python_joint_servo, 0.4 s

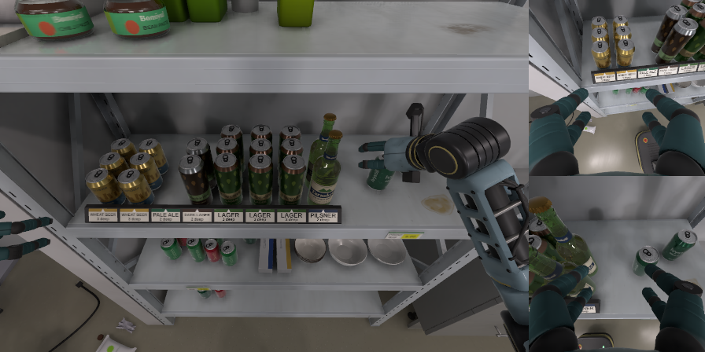R joints 26 39 -10 126 32 -94 119, 544 -274 206, 73 0 -69, -1 -100 -1, 73, tips 18 -45 131, 19 45 131, -19 45 131, -19 -44 131. L joints -20 31 63 141 72 -99 80, 351 428 207, 70 -10 -71, -14 -99 0, 76, tips 18 46 131, 19 -46 131, -19 -46 131, -19 46 131. Torso joints 934. Base. Head 0 45. Camera 133 0 556, 71 0 -71, 0 -100 0
right.servo_j([0.455, 0.687, -0.167, 2.196, 0.556, -1.635, 2.076])
right.gripper.move(0.073)
right.move_thumb(0.018, -0.045, 0.131)
right.move_index(0.019, 0.045, 0.131)
right.move_middle(-0.019, 0.045, 0.131)
right.move_ring(-0.019, -0.044, 0.131)
left.servo_j([-0.348, 0.541, 1.100, 2.458, 1.260, -1.729, 1.400])
left.gripper.move(0.076)
left.move_thumb(0.018, 0.046, 0.131)
left.move_index(0.019, -0.046, 0.131)
left.move_middle(-0.019, -0.046, 0.131)
left.move_ring(-0.019, 0.046, 0.131)
torso.move(0.934)
base.move(0.000, 0.000, 0.000)
head.move(-0.001, 0.786)

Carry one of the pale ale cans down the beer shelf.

right.servo_j([0.422, 0.739, -0.063, 1.972, 0.443, -1.404, 2.046])
left.servo_j([-0.349, 0.541, 1.100, 2.459, 1.258, -1.728, 1.401])
head.move(0.001, 0.786)
